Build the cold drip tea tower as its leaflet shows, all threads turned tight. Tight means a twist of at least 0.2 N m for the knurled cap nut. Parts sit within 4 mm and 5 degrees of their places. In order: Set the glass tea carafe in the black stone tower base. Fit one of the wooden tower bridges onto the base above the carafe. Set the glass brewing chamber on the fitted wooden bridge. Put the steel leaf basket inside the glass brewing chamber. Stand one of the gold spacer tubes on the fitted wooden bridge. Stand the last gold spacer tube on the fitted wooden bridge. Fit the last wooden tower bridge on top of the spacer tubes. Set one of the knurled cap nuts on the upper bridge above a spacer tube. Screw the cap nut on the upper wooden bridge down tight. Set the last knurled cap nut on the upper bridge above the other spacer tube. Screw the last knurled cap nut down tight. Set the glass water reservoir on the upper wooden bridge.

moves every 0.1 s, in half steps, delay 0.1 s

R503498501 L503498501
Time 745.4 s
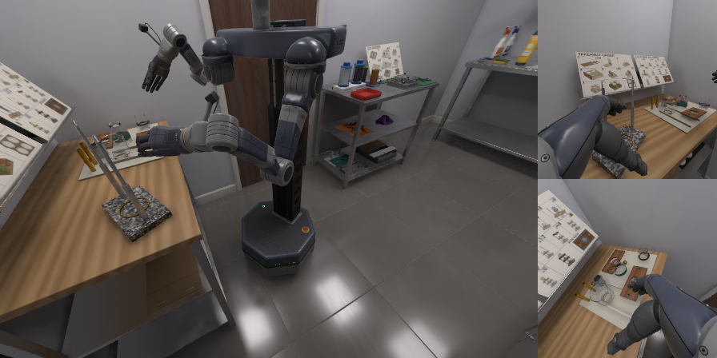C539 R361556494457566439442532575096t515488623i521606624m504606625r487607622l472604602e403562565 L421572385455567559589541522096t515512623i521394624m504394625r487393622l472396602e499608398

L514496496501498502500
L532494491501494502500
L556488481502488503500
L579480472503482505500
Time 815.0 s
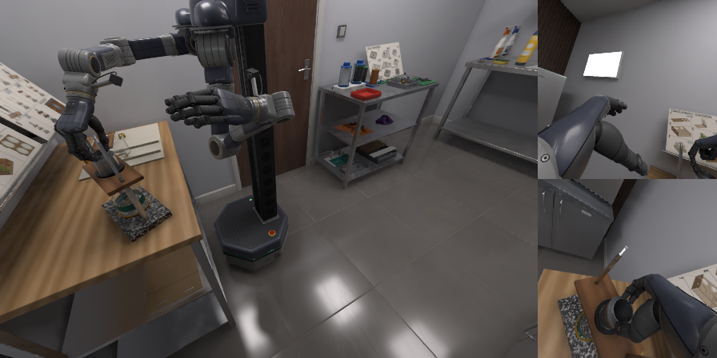C539 R371573382499600498494498400041t515517624i524574626m506572624r490543556l478542551e352523486 L450544365405526483506568573096t515512623i521394624m504394625r487393622l472396602e451596425

hold
Rt501511499i499492499m500496499
Rt500504500i500497500m500499500
Rt500499500i500501500m500501500
Rt500498500i500503500m500502500
Rt500497500i500504500m500503500
Rt500496500i500505500m500504500
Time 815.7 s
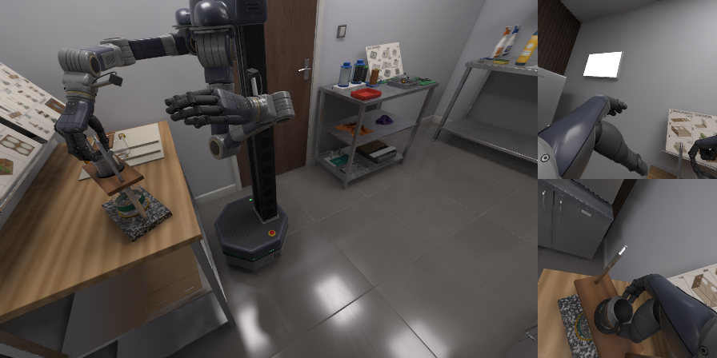C539 R371573382499600498494498400045t515515624i524577626m506574625r490543556l478542551e352523486 L450544365405526483506568573096t515512623i521394624m504394625r487393622l472396602e451596425

Rt500489500i500509500m500511501r500498503l501498502
Rt500489500r500497504l501497503
Rm500507500r500498506l500498505
Rt500501500
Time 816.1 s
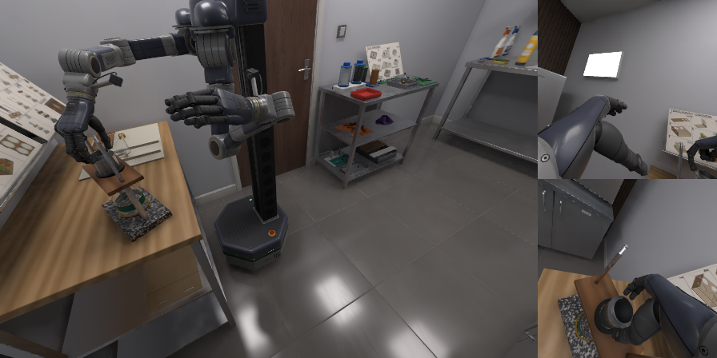C539 R371573382499600498494498400066t515504624i524585626m506585625r490540561l479539555e352523486 L450544365405526483506568573096t515512623i521394624m504394625r487393622l472396602e451596425

Rr500499503l500500503
Rr500500502
Rr500500502l501500502
Rr500500502
R501496506r500500502l500500502
R507488517499504498500
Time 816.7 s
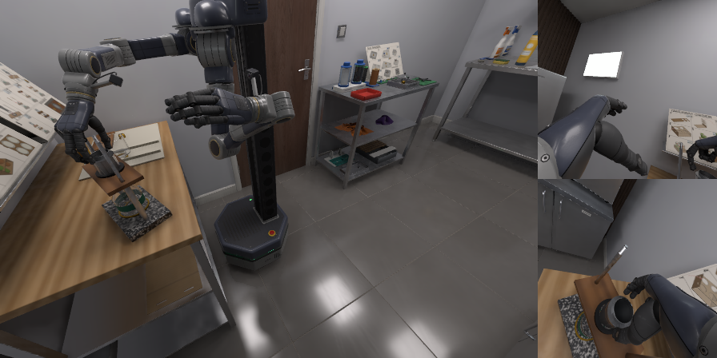C539 R371573382499600498494497400063t515507624i524586626m506586625r490540565l479539559e352523486 L450544365405526483506568573096t515512623i521394624m504394625r487393622l472396602e451596425

R513478530498506497500
R515468549499510494500
R512462567500514488500
R499462584500520484500e458478562
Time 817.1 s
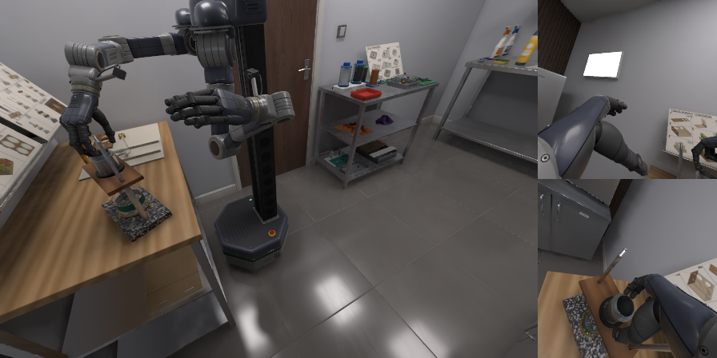C539 R374568390503600496488497401063t515507624i524586626m506586625r490540566l478539560e346520494 L450544365405526483506568573096t515512623i521394624m504394625r487393622l472396602e451596425

R482468596499524482500e450482585
R464478600498524480500e451496598
R448490598497526479500e456510607
R438500592495528480500e466518608
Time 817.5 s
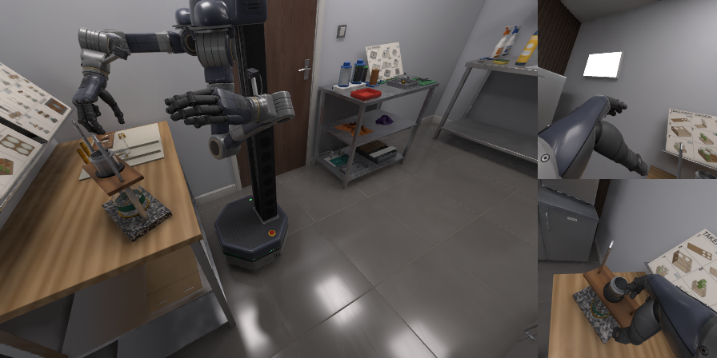C539 R369562410515599492470497405063t515507624i524586626m506586625r490540566l478539560e336519515 L450544365405526484506568573096t515512623i521394624m504394625r487393622l472396602e451596425

R434506585494528478500e475530608
R431512580492530479500e486536610
R430516574491530480500e496538607 Le499500498
R431520571491528480500e505542599
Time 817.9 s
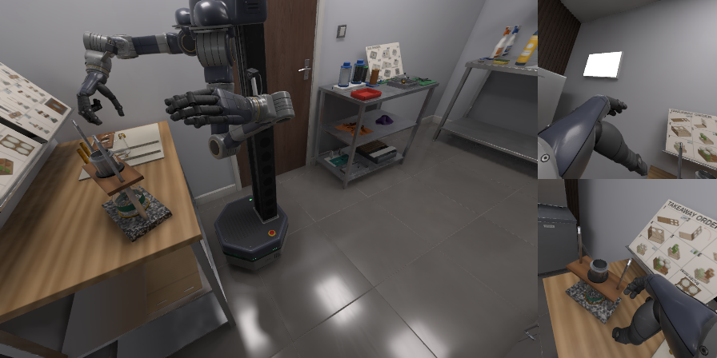C539 R355564428527594481449497414063t515507624i524586626m506586625r490540566l478539560e333526540 L450543365405526483506568573096t515512623i521394624m504394625r487393622l472396602e451595425

R430522567489528481500e514544594
R428522563487530482500
R429524561485530483500
R429528561485528483500e535550575
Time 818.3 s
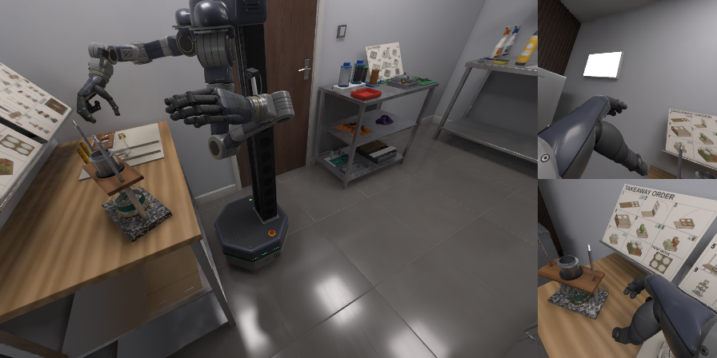C539 R339568442535587465430499428063t515507624i524586626m506586625r490540566l478539560e338537560 L450544365405526483506568573096t515512623i521394624m504394625r487393622l472396602e451596425

R428530559485528486500e539546570
R426530555483530487500e542548559
R426532555483530487500e544550551
R423536555483530487500e545550541
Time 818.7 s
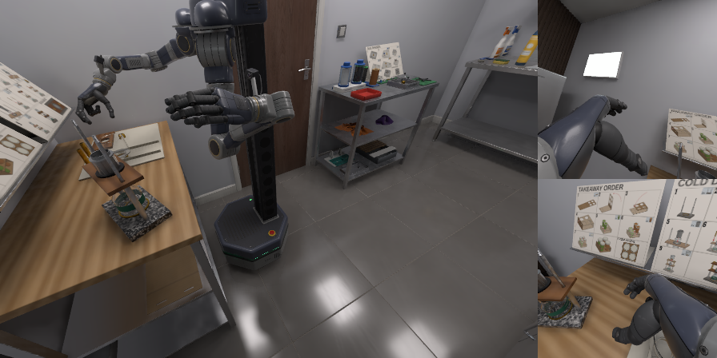C539 R323575454534577446416499446063t515507624i524586626m506586625r490540566l478539560e348548574 L450543365405526483506568573096t515512623i521394624m504394625r487393622l472396602e451596425

R422536553481530488500e544548532
R419538552481528491500e543548521
R418540550482528492500e538546513
R417542549483526494500e532544502
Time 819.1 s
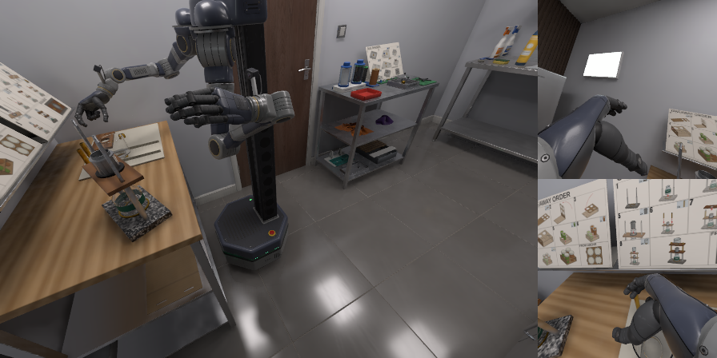C539 R305583466526565429406500466063t515507624i524586626m506586625r490540566l478539560e357558579 L450543365405526483506568573096t515512623i521394624m504394625r487393622l472396602e451596425

R418544546483524494500e525542492
R419544541484524496500e519540482
R424542533486520499500e512538472
R442534520490514499500
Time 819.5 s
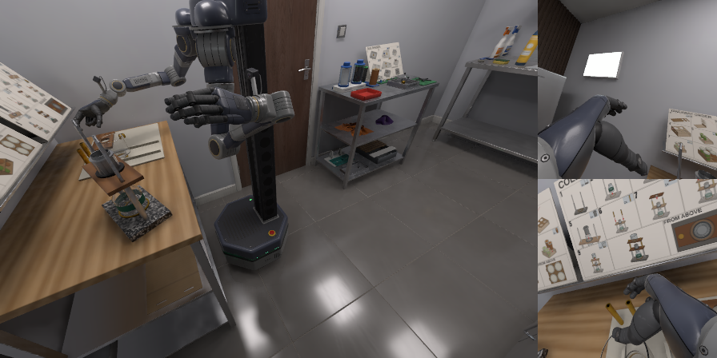C539 R286592475514554417401500483063t515507624i524586626m506586625r490540566l478539560e362567575 L450543365405526483506568573096t515512623i521394624m504394625r487393622l472396602e451596425

R460526512495510499500
R480512505497506499500
R497502502
R503498501
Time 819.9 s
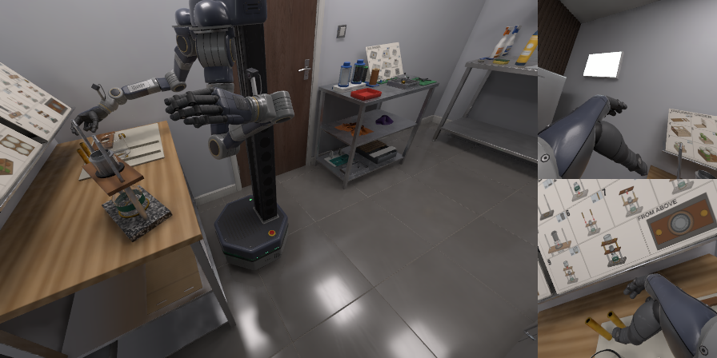C539 R278597477510550414401501489063t515507624i524586626m506586625r490540566l478539560e362570571 L450543365405526483506568573096t515512623i521394624m504394625r487393622l472396602e451596425

hold
hold
hold
R502498499
R503498498
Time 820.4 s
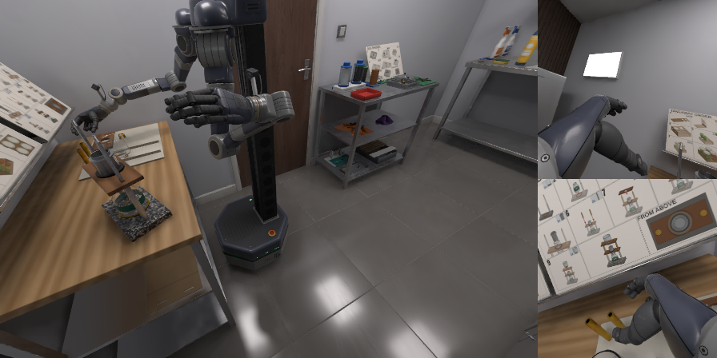C539 R278597477510551414401501489063t515507624i524586626m506586625r490540566l478539560e362570571 L450543365405526483506568573096t515512623i521394624m504394625r487393622l472396602e451596425

hold
hold
hold
R503508494t500508500i500493500m500492500
R504518484t500512500i500489500m500488500
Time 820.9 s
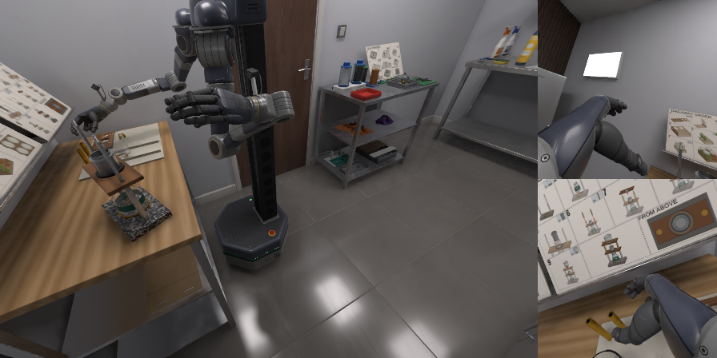C539 R278597477509551414401501489063t515508624i524585626m506586625r490540566l478539560e362570571 L450543365405526483506568573096t515512623i521394624m504394625r487393622l472396602e451596425

R505524476498500501500t500511500i500489500m500489500
R506526475t500503500i500499500m500499500
R508530474t501507499i499497499m500497499r500501498l500500498
R507530473t500499500i500498500m500500501r499500500l501500500
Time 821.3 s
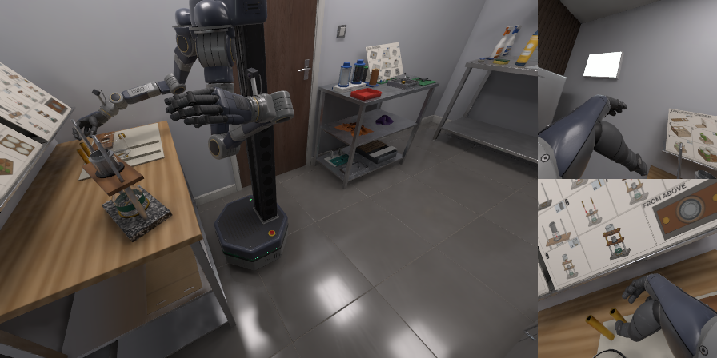C539 R279603472510550414401500489042t515518625i524576626m506576625r490540566l478539560e362574566 L450544365405526483506568573096t515512623i521394624m504394625r487393622l472396602e451596425

R506528475t500503500i500495500m500497500r499500500l501500500
R504524479t499500500i500499500r500500501l500500501
R503522482t500501500m500499500
R505516485
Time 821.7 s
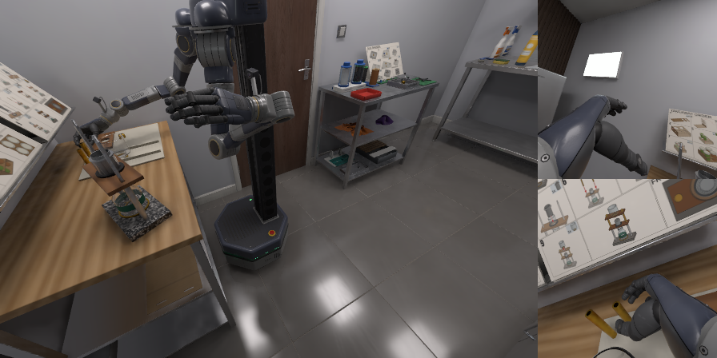C539 R280609466510550414401500489036t515521624i524572625m506573625r490540566l479539559e362576561 L450543365405526483506568573096t515512623i521394624m504394625r487393622l472396602e451596425

R505510492
hold
hold
hold
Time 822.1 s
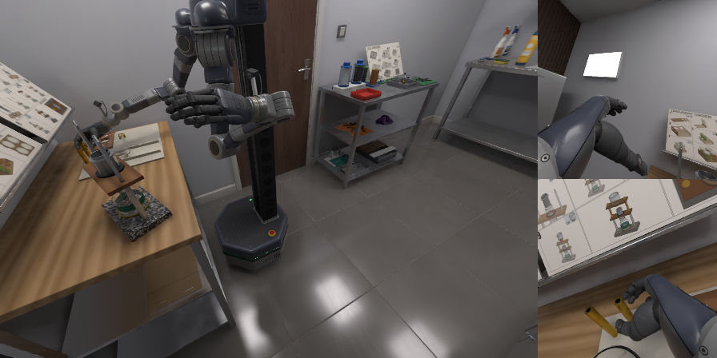C539 R280611464509550414401500489037t515521624i523573625m506573625r490540566l478539560e362577560 L450543365405526483506568573096t515512623i521394624m504394625r487393622l472396602e451596425

hold
Rt500504500i500496500m500496500
Ri500495500m500495500
Rt500504500i500495500m500495500
Rt500504500i500495500m500495500
Rt500504500i500495500m500495500
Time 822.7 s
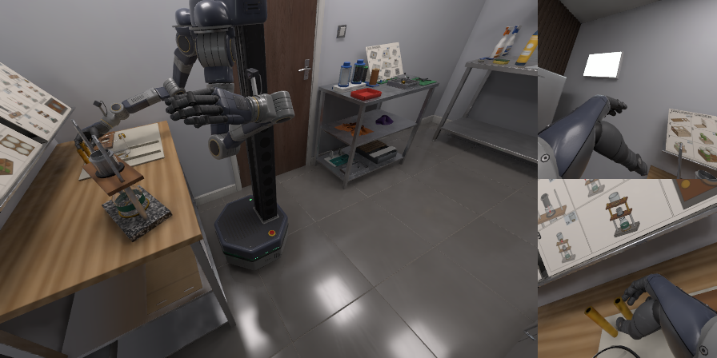C539 R280611464509550414401500489027t515525624i523567625m506568625r490540566l478539560e362577560 L450543365405526483506568573096t515512623i521394624m504394625r487393622l472396602e451596425

Rt500504500i500495500m500495500
Rt500504500i500495500m500495500
Rt500504500i500495500m500495500
Rt500504500i500495500m500494500
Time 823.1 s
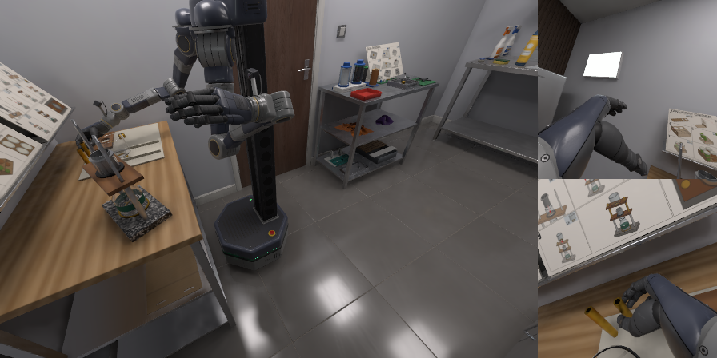C539 R280611464509550414401500489016t515530624i524561626m506561626r490540566l478539560e362577560 L450543365405526483506568573096t515512623i521394624m504394625r487393622l472396602e451596425

Rt499500500i500498500m500497500
Rt500505499i500498499m500498499
Rt501511497i499496498m500497497r500500497l501500498
R501496502t501515496i499495498m500495497
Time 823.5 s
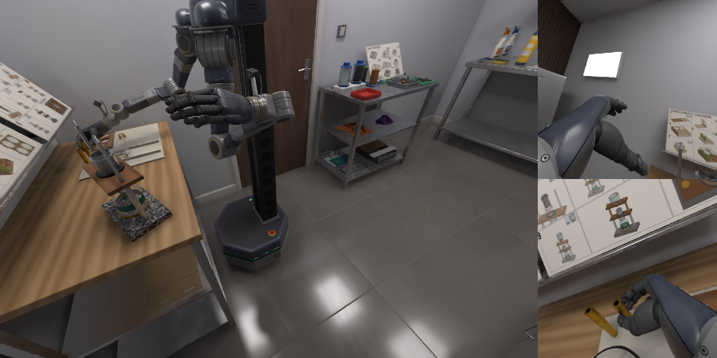C539 R280611464509550414401500489014t515530625i524559626m506559626r490540566l478539560e362577560 L450543365405526483506568573096t515512623i521394624m504394625r487393622l472396602e451596425

R501490502t501513496i499494498r500500497l501501497e493492504
R503482501t501513496i499493498m499493498r500500497e491488508
R503474501r500500497l501500498e490488511
R501472502t502512496r500500497l500500498e490486511
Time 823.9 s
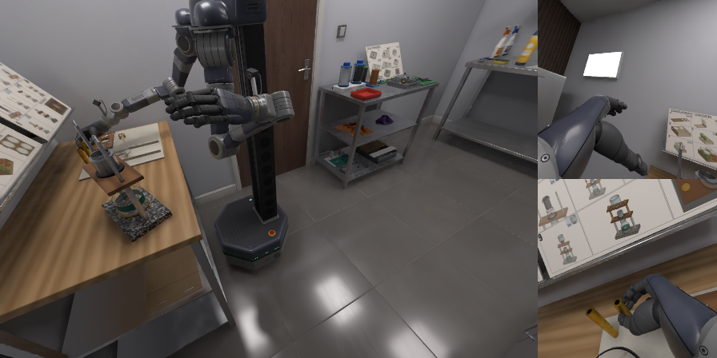C539 R280609464509550414401500489012t515532624i524559626m506559626r490540562l479540556e361575562 L450543365405526483506568573096t515512623i521394624m504394625r487393622l472396602e451596425

R501474502498500501500e490486511
R503478501t502513496m500494497r500501497l500500498
R503488501
Rr500501498l500501498
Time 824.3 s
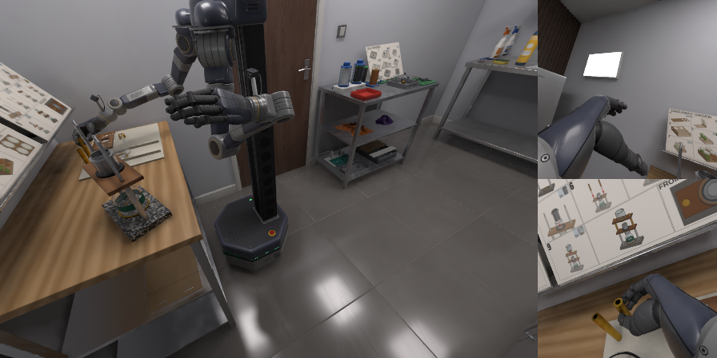C539 R280604464509550414401500489012t515532624i524559626m506558625r490541559l479540554e359573564 L450543365405526483506568573096t515512623i521394624m504394625r487393622l472396602e451596425

hold
Rr499501498l500501498
R504494502
R510480506
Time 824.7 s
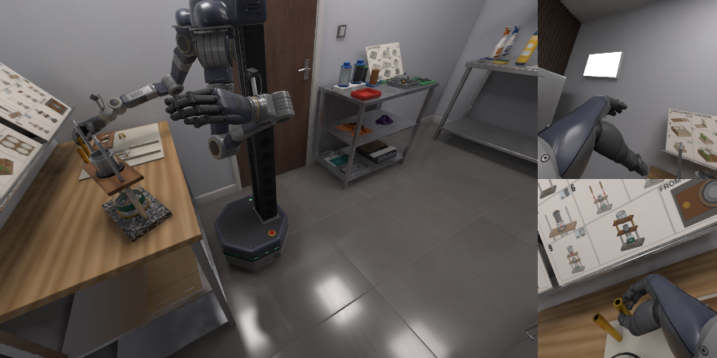C539 R280604464509550414401500489012t515532624i524559626m506558625r490542556l478541552e359573564 L450543365405526483506568573096t515512623i521394624m504394625r487393622l472396602e451596425

R519462509
R534440503
R543422491
R549414476502500499500
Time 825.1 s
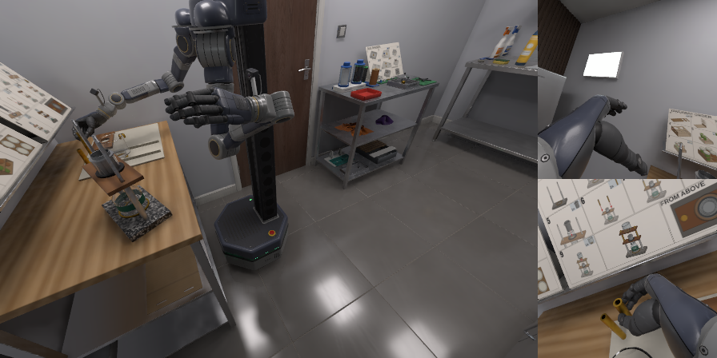C539 R285595465509550414401499489012t515532624i524559626m506558625r490542556l478541551e358566572 L450543365405526483506568573096t515512623i521394624m504394625r487393622l472396602e451596425

R550414463502502499500
R551416456
R551418453500504500500
R552420451503504501500
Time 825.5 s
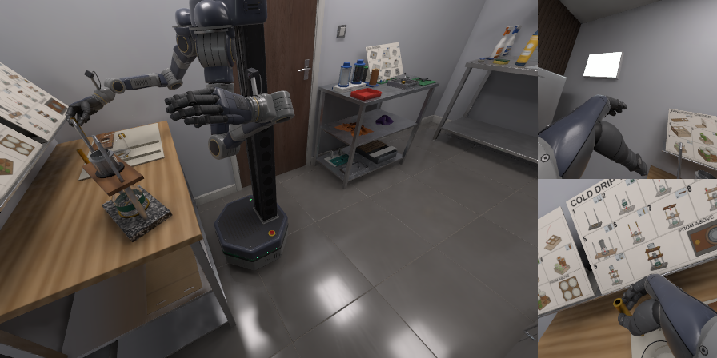C539 R296576456508551414400500491012t515532624i524559626m506558625r490542556l478541551e357568568 L450544365405526483506568573096t515512623i521394624m504394625r487393622l472396602e451596425

R553424448e469490456
R554428445500502500500e464480451
R556430441500504500500e462476443
R558432440502504499500e460472436
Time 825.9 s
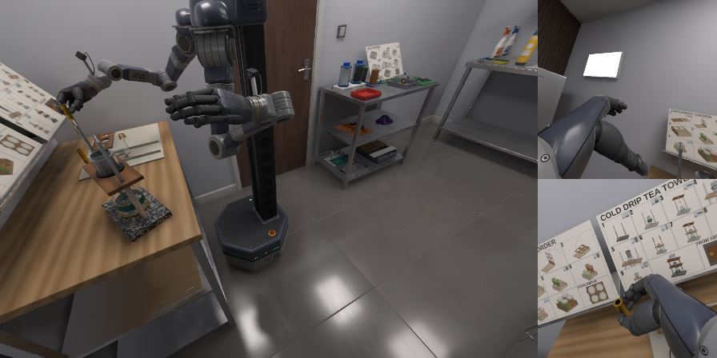C539 R307560444506552415400500493012t515532624i524559626m506558625r490542556l478541551e349564557 L450543365405526483506568573096t515512623i521394624m504394625r487393622l472396602e451596425

R558434440502504499500e460466428
R559436439501504502500e461460423
R563440437501504502500e467456417
R566442438e475452410
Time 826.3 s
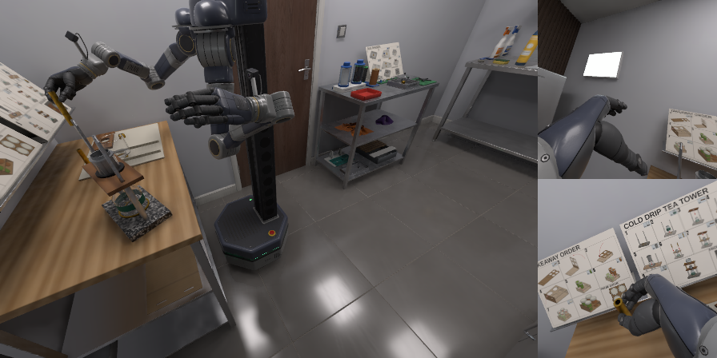C539 R319546430503553415400500497012t515532624i524559626m506558625r490542556l478541551e341556540 L450544365405526483506568573096t515512623i521394624m504394625r487393622l472396602e451596425

R566444438502502499500e483450408
R566448438502504499500t503513496i498492497r500501500l500501500e491448403
R567450437503504501500e500448402
R571454435503504501500e510450403
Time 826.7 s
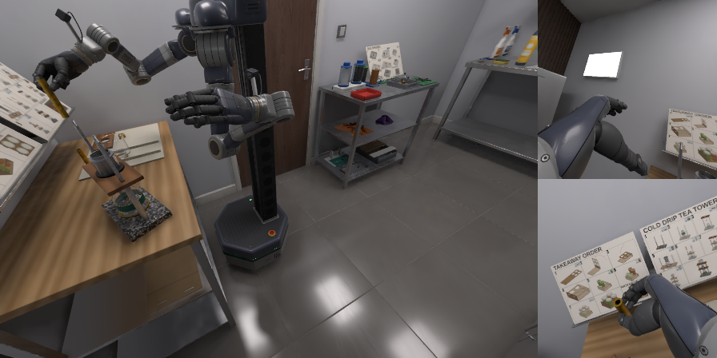C539 R333534415501555416400500499012t516532624i523559625m506558625r490542556l478542551e338544519 L450544365405526483506568573096t515512623i521394624m504394625r487393622l472396602e451596425

R572456437e520450407
R573460438500504500500e530452408
R575466437e539456409
R576470436503502501500e547458414
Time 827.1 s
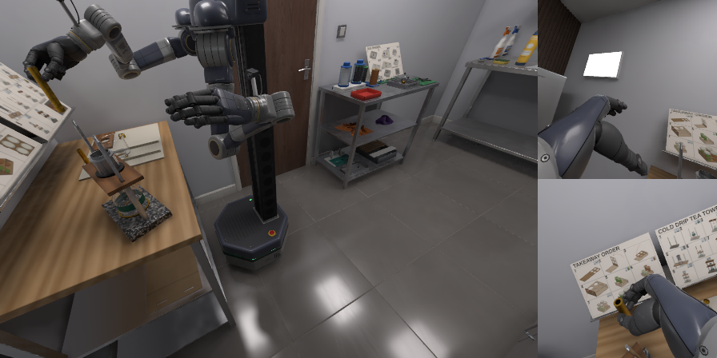C539 R349525400498556417400500502012t516532624i523559625m506558625r490543556l478542551e344534498 L450544365405526483506568573096t515512623i521394624m504394625r487393622l472396602e451596425

R577474438503504501500e554462419
R580478439e560464425
R583486440500502500500e566470431
R585494443500502500500e572478437
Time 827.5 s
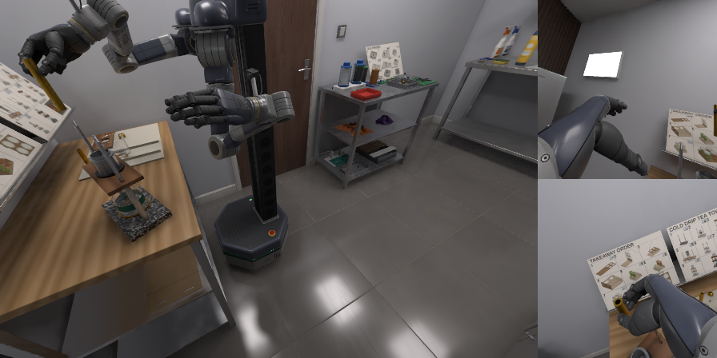C539 R366520385497557418400500504012t516532624i523559625m506558625r490543556l478542551e357525481 L450544365405526483506568573096t515512623i521394624m504394625r487393622l472396602e451596425

R584502446500502500500e577480441
R579514453
R569524464
R548528479
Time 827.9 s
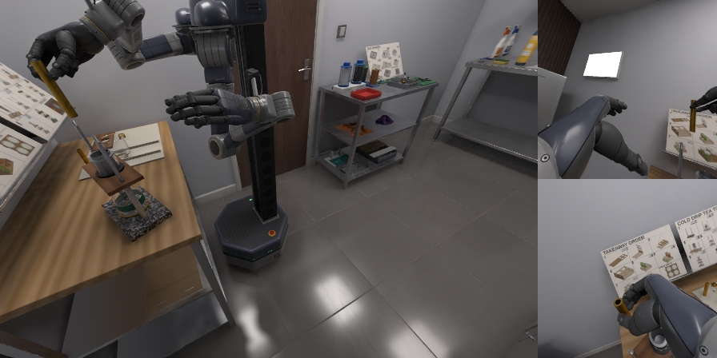C539 R383523372496558418400500506012t516532624i523559625m506558625r490543556l478542551e373523470 L450544365405526483506568573096t515512623i521394624m504394625r487393622l472396602e451596425

R530528492t501513496m500496498
R513516499500500500500
R504504502
hold
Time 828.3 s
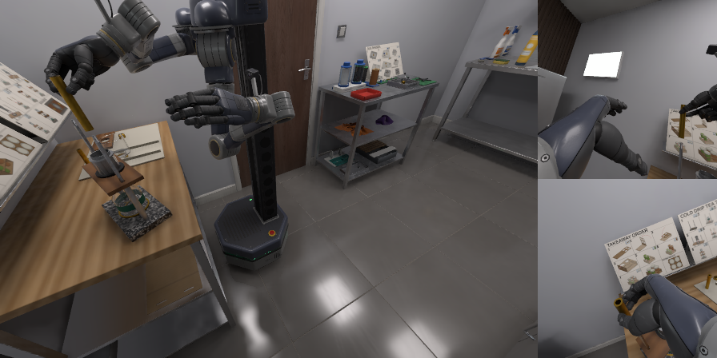C539 R389528369495558418400500506012t515532624i523559625m506558625r490543556l478542551e376525468 L450544365405526483506568573096t515512623i521394624m504394625r487393622l472396602e451596425

hold
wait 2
R501498506
R500498507
R500498507
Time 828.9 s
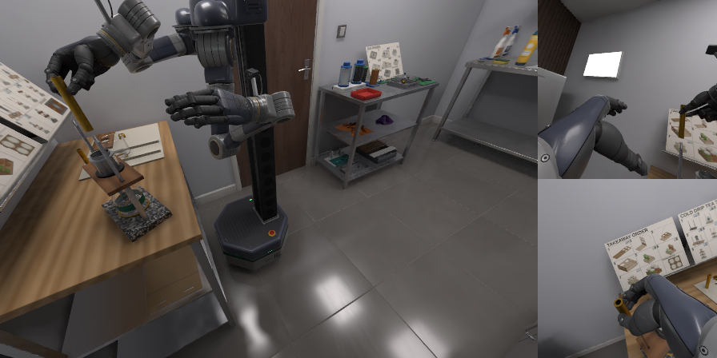C539 R389528369495558418400500506012t515532624i523559625m506558625r490543556l478542551e376525468 L450544365405526483506568573096t515512623i521394624m504394625r487393622l472396602e451596425

hold
hold
R500504504
R500510504499502498500
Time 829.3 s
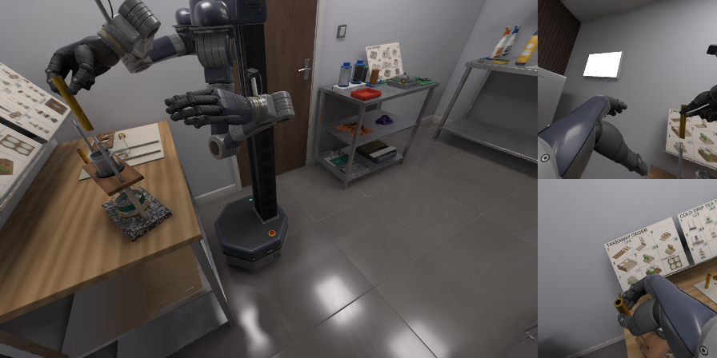C539 R389528370495558418400500506012t515532624i523559625m506558625r490543556l478542551e375526469 L450544365405526483506568573096t515512623i521394624m504394625r487393622l472396602e451596425

R500514504
R502516503
R502516503
R500512504
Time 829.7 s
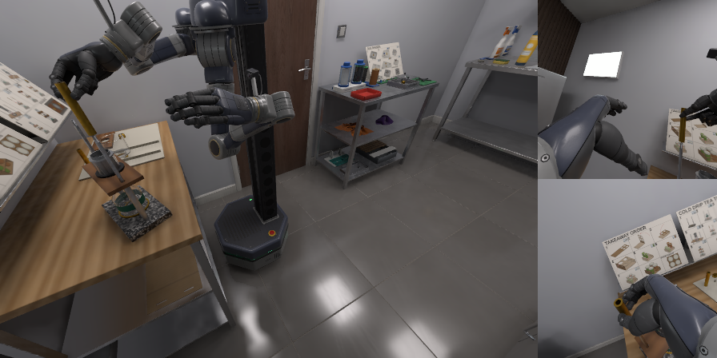C539 R389531370495557418400501507012t515532624i523559625m506558625r490543556l478542551e375528469 L450544365405526483506568573096t515512623i521394624m504394625r487393622l472396602e451596425

R500506504
hold
hold
hold
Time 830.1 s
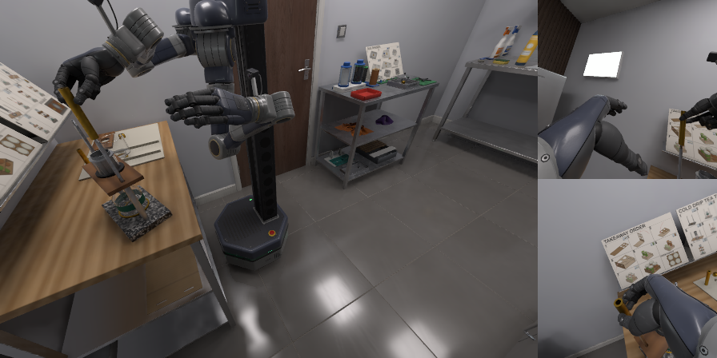C539 R389533370495557418400501507012t515532624i523559625m506558625r490543556l478542551e375529469 L450544365405526483506568573096t515512623i521394624m504394625r487393622l472396602e451596425

R500510504
R500526504e497508502
R499548503e492520507
R499564503501500502500e497532506
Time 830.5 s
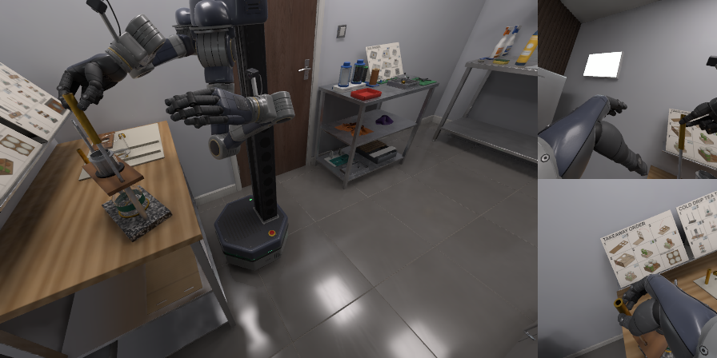C539 R388539370495557418400501507012t515532624i523559625m506558625r490543556l478542551e374531470 L450544365405526483506568573096t515512623i521394624m504394625r487393622l472396602e451596425

R502574503e498538508
R502574503e500536507
R502574503
R502568503
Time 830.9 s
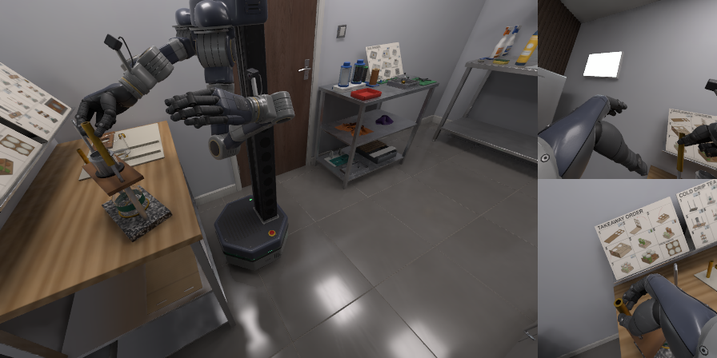C539 R388556370495558419400500507012t515532624i523559625m506558625r490543556l478542551e374540471 L450544365405526483506568573096t515512623i521394624m504394625r487393622l472396602e451596425

R502554503
R500538504
R500524504
R500514504
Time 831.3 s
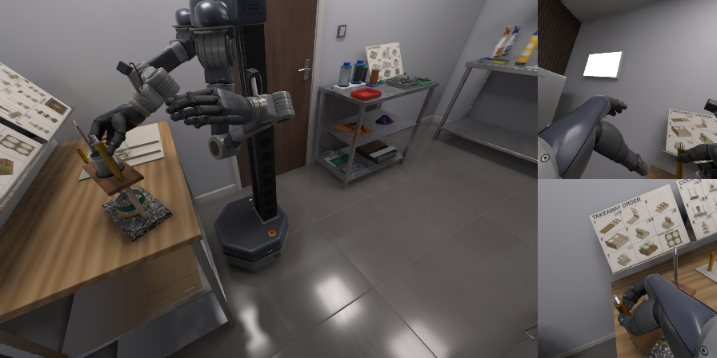C539 R388566370495558419400500507012t515532624i523559625m506558625r490543556l478542551e375545473 L450544365405526483506568573096t515512623i521394624m504394625r487393622l472396602e451596425

R502506503
R502500503
hold
hold
Rt501507498i500496499m500498499
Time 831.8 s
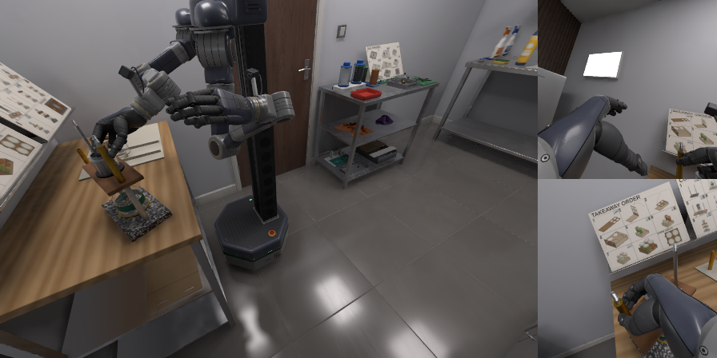C539 R389567370495558419400500507012t515532624i523559625m506558625r490543556l478542551e375546473 L450544365405526483506568573096t515512623i521394624m504394625r487393622l472396602e451596425

Rt501500500i500499500m500499500
Rt500499500i500502500m500501500
Rt500497500i499503500m500503500
Rt500497500i500504500m500504500
